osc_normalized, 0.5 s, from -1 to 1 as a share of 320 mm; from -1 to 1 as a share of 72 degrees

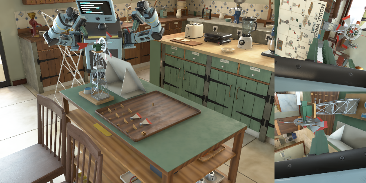R 604 -136 1327, 68 41 -61, -38 -52 -77, 0. L 536 222 1337, 54 -40 -74, 42 -64 65, 12. Base. Camera 2521 -75 1692, -91 14 -40, 16 99 -1

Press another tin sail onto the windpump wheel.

[0.263, 0.135, 0.009, 0.137, 0.044, -0.117, 1.00, 0.219, -0.343, -0.065, -0.393, 0.016, -0.027, 1.00, 0.000, 0.000, 0.000]
